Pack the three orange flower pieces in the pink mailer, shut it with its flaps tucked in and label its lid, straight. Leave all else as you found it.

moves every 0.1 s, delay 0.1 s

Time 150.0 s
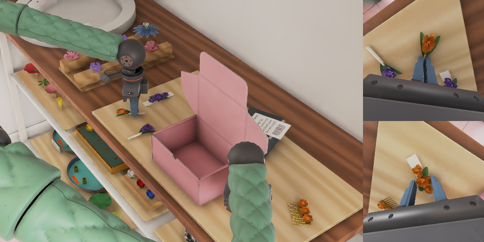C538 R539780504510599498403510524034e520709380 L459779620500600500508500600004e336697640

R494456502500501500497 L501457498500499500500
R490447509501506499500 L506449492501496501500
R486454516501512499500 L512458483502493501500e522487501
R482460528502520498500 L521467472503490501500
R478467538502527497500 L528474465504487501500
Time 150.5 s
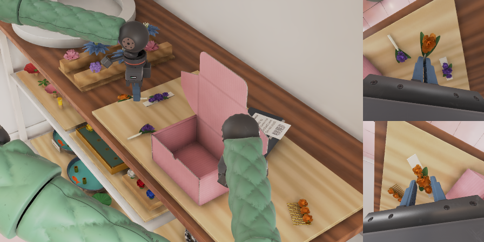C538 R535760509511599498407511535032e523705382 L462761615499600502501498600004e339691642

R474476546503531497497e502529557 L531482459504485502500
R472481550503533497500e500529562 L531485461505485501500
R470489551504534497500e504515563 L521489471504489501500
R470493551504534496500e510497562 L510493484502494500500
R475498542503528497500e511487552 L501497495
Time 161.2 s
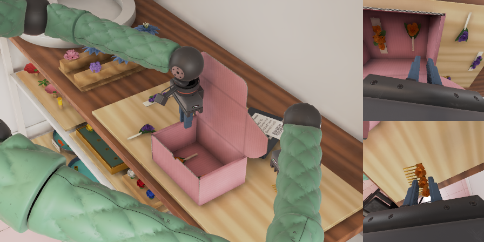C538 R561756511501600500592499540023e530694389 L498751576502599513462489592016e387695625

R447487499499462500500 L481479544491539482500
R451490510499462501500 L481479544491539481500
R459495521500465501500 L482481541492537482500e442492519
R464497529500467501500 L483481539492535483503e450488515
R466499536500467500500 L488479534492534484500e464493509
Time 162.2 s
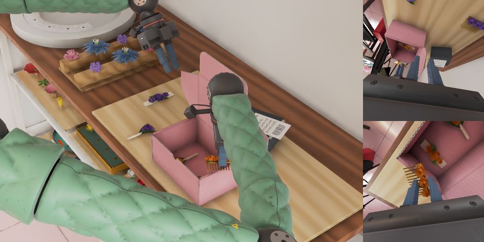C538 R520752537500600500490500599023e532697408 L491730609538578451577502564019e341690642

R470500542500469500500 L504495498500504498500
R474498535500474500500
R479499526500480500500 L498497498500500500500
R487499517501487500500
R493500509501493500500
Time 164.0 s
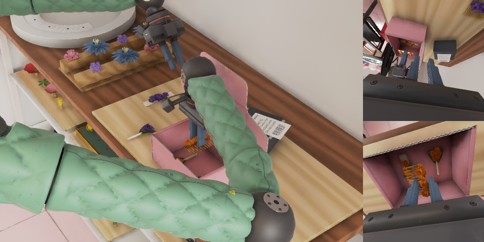C538 R506758557500600500442500582023e532700433 L493729609538576447581500558019e345692640

R500542499
R500536498
R499528499
R499519499
R499511499500499500511
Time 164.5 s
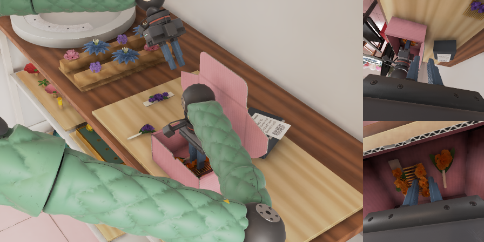C538 R506777557500600499442500582023e529708433 L493729609538576447581500558019e345692640

R500504499
hold
hold
hold
hold
R499477500
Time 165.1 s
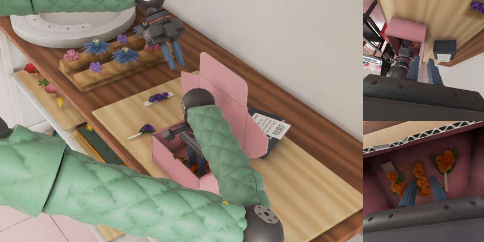C538 R506779557500600499442500581034e528709433 L493729609538576447581500558019e345692640

R499455499
R501443499500501500500
R502445495500504500497
R508450486501513502500
R516456475501524504496
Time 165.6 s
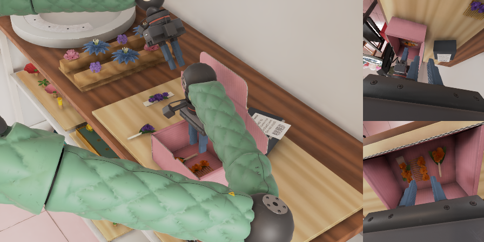C538 R507757556500600500445500584031e532701432 L493729609538576447581500558019e345692640

R523461465500533506500
R527462460501538506500
R528464459501539506500
R529464460501540507495
R530465464501540507500
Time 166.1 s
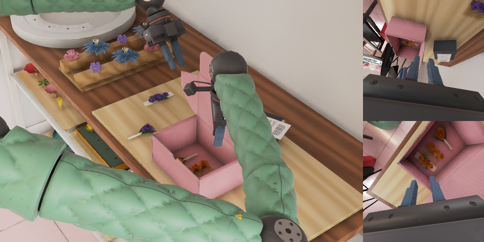C538 R520737538491599505504496600024e534694412 L493729609538576447581500558019e345692640

R532467469501540506497
R539473483501540506500
R544479498501538506500
R543486508501534506500
R534491510500526504500
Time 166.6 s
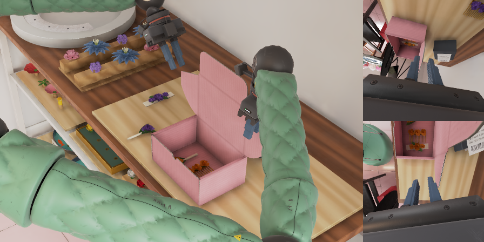C538 R541724529486598515569498573021e533687395 L493729608538576448581500558019e345692640

R520495507500515502500
R508496503500507500500
hold
R498497500
hold
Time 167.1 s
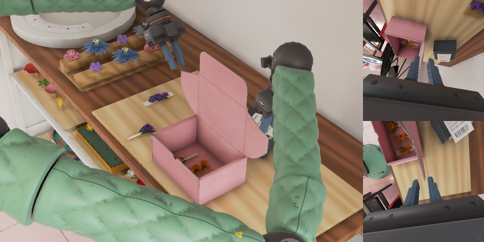C538 R548722531487597518582501558021e534687397 L493729608538576447581500558019e345692640

hold
L499499500
hold
hold
R498498500
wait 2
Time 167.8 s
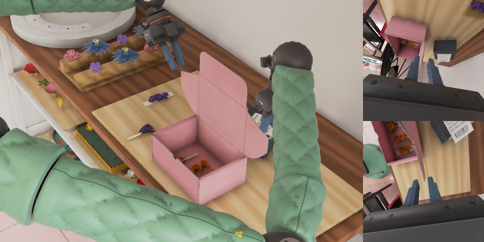C538 R548722531487597518581500558021e534687397 L493729608538576447581500558019e345692640

R496511503500500500497 L503509493500501500497
R495523506 L508519486501501500500
R494527506501500500497 L510522484501500500497e518511492
R496521504 L508517488500500500497e514507494
R496511502500500500497 L503508493500500500497e512506495
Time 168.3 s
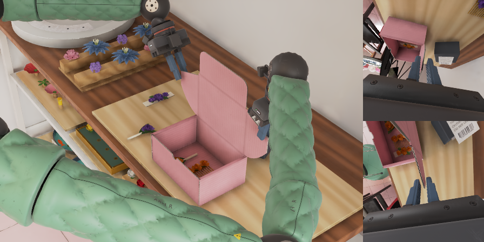C538 R547731533486597519581500558015e533690398 L497736604537577448582500558013e349695639

L499502498500500500497e507504497
R497497501500500499497 L498498500500500499497e507503497
R498498500 L498498501500500500497
R499499500500500500497
L499498500500500500497
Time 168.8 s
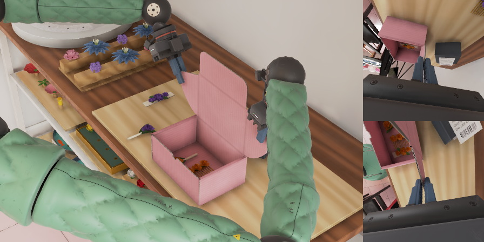C538 R547733533487597518581500558002e533691398 L497738603537577447582500558004e350695638

hold
hold
R495499498500506500500 L496499497500494500500
R492499496500513500500 L493499494500487499500
R488498495500519500500 L490499491500482499506
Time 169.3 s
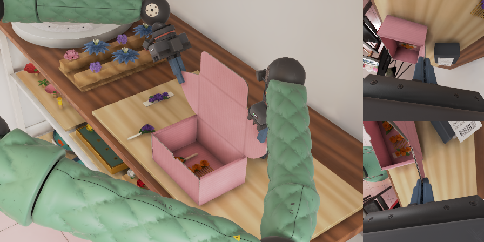C538 R546733533487597519584501554002e533691398 L497738602540577450578500562002e349695638

R487499495500523500500 L488499489500478500500
R484499495500527500500 L488499486500473500500
R481499496500531500500 L489499483500469500500
R479499498500534500500 L490499480500467500506e491525492
R479499501500534500500 L492499478499466500500e500548480
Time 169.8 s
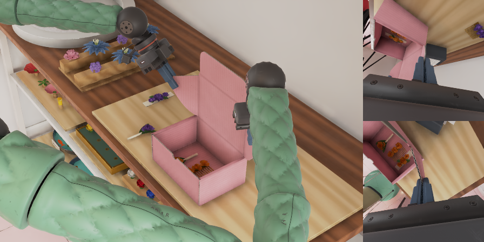C538 R539733530497597523599500511002e531692392 L492737596558577473543499590002e337695640

R479499504500535500500 L495500477499464500500e508552476
R479498506500537500500 L498499477499463500500
R479499509500537500500 L501499477500464499500
R480499510500536500500 L503499477500465499500
R483499511501532500500 L504499480500468499500
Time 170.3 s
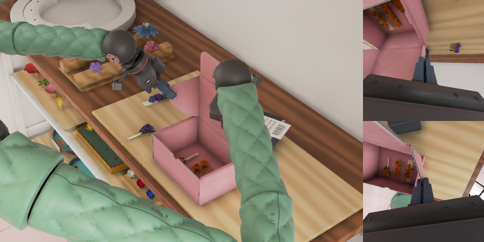C538 R529733533512597519586500448002e530697396 L490738585563577513480500598003e341715631

R486498511501527500500 L505499483500473500500
R487500509502522498500 L504501485501477497500e532519479
R486503505505518494500 L501504486504481493500
R484508500509512489500 L495509488507487488500
R483513494512506484500 L490513489511494483500
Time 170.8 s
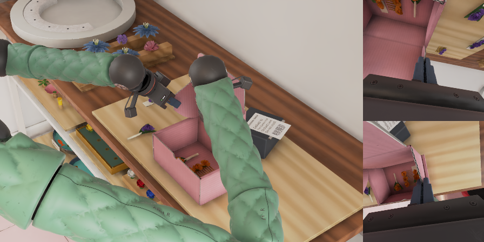C538 R523735536525595517557500418002e529704405 L493739577556572541441500581002e357727619

R483517491514501480500 L488517491514499480500
R484519490515500479500 L488519493515500479500e472519491
R487519492514500481500 L490519494513500481500e476516491
R491515495510500486500e497499487 L494515496510500486500
R494510498506499491500e509481495 L496510498507500491500
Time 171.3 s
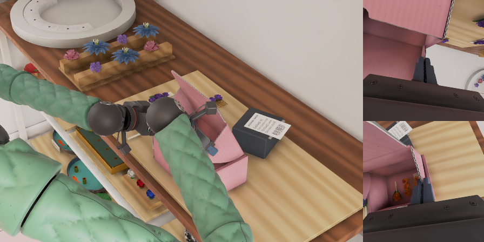C538 R516743532554575537554502416002e523711393 L488748573574538556439502579002e345738614

R497505499503499496500e509482501 L498505499
R498500500501500499500e504493502
hold
R498498499
R498498499500500500518
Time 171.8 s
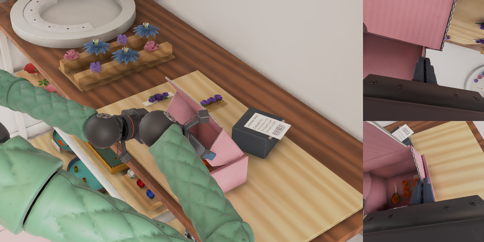C538 R515746532558570540555503416002e526705391 L487750573576531558439502579002e342740612

hold
hold
hold
R498495498
R494484493499499500500
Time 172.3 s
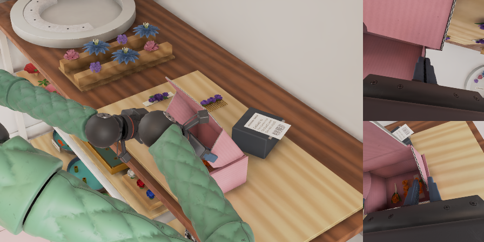C538 R515745532558570540555503416020e525705391 L487750572576531557439502579002e343740612

R497473487498497501503
R510465485497494502500
R524463487496490503503
R531463493494486504500
R531467502491481506511e509461488
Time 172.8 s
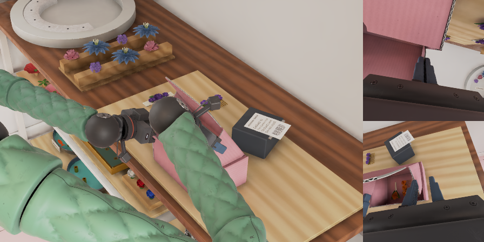C538 R521731526552574543563500423026e527695383 L487750572576532557439502579002e343740612

R529472515487475508500
R523478526485470510511
R515482534484465512500
R506486536483462513511
R493490535482461513500
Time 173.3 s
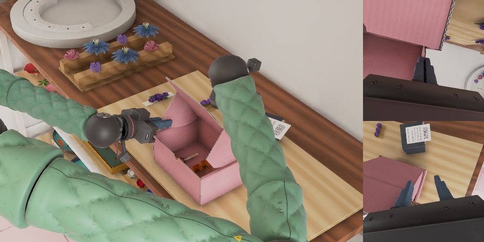C538 R533720537516591539593499464058e533680387 L487750573575532557439502579002e342740612

R481494534481461512510
R470497532482461512500
R464499531482461512511
R463500529482461512500
R465500524483465511504
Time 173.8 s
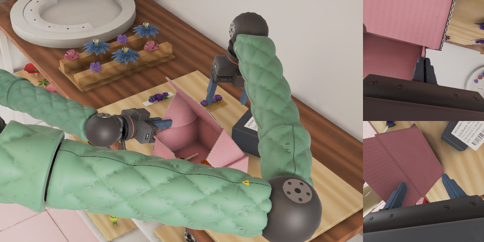C538 R522718553478597505594520529080e539679421 L487750572576532557439502579002e342740612

R466502514487473509500e497493557
R469507502491483505500e499487533
R475513491496493502500e500494509
R479520488e498509499
R485527489
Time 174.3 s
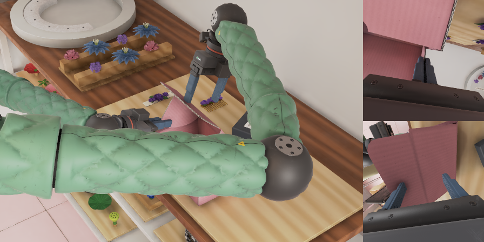C538 R507723557470593479576537554084e538675443 L487750572576531557440502580002e342740612

R491528494
R497528499
R500526501
R502521503
R504518504
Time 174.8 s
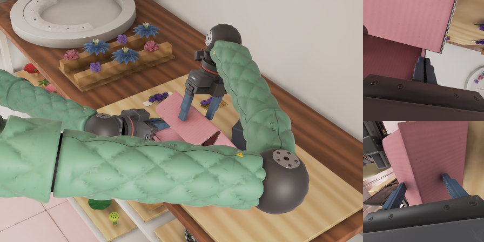C538 R505735555469593478575538554084e537681441 L487751572576532557439502579002e342740612

R505515504
R505514503
R505512503
R505509502
L499498500
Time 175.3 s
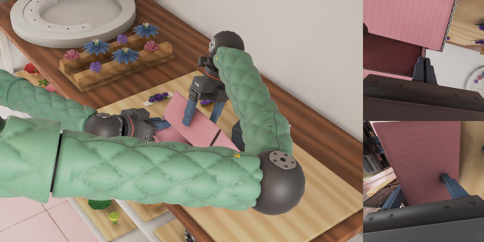C538 R508741557470593479576537554085e536684443 L487750572576532557439502579002e342740612

hold
hold
L499498499501500500510
hold
hold
hold
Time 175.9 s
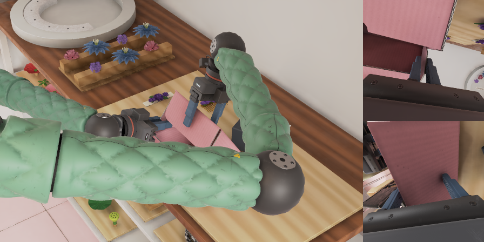C538 R508741557469593479576537554085e536684443 L487750572576532557439502579012e342740612

L494497497
L482492489500501501500
R499501499501500498500 L472490486499503505500
R498503499503500496500 L470493491497507513500e486483518
R497504498505500494500 L473497501495511520500e487469528
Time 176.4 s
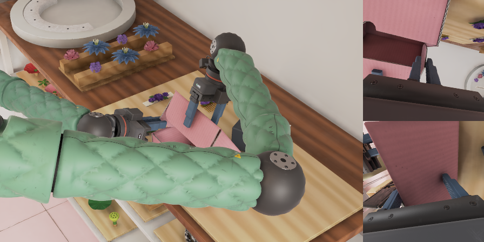C538 R508742557470593479576537554085e536684443 L481748569576534556441500581012e339740613

R496507497506500491500 L475499508494514524500e487460533
R494509496507501489500 L477500511494515525500e489458532
R493512495509501487500 L478499513494515526500
R493514494511500484500 L480498516494515527500
R493516494512500483500 L482498518494515527500
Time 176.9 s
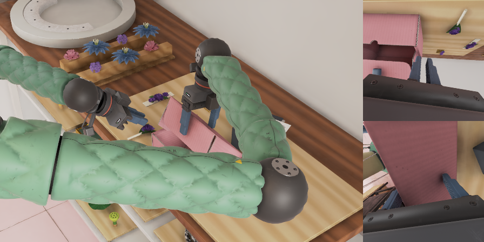C538 R506745556486599490580517557085e537684437 L469748572566567534463489592012e332722628

R494517495512500484500 L483497519494515527500
R494517495509500488500 L483496521493515527500
R493514495504500495516 L484495520493515526500
R491511493498500503500 L484495521494514526500
R491508493494500509520 L485495519495513524500
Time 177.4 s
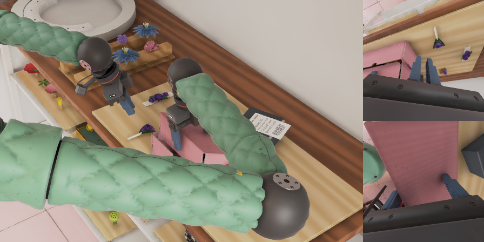C538 R503752554510599507581488558089e537687430 L460747582533594511495490599012e332703638

R492505494493501510500 L487495516496512521500e516480506
R494504495494501508500 L489495511496509516500
R496504496495500507500 L492495508498506511500
R497504497496500506500 L494497505499503507500
R498503497497501505500
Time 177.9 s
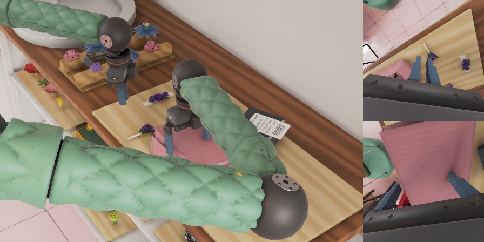C538 R500755552497600498581503558110e536688432 L454745590502600500516499599012e337694641

R498503498497501504500 L498499500
R499502499497500504500 L499499499500500500500
R499502499
hold
R499502499499501502500
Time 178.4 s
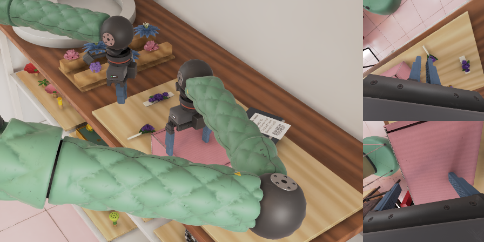C538 R500756552492599494581510558109e536689433 L453745590500600500517500599012e338693641

hold
hold
hold
R501484499 L523500492498500498497
R505468500500503502491 L546500484495501496495
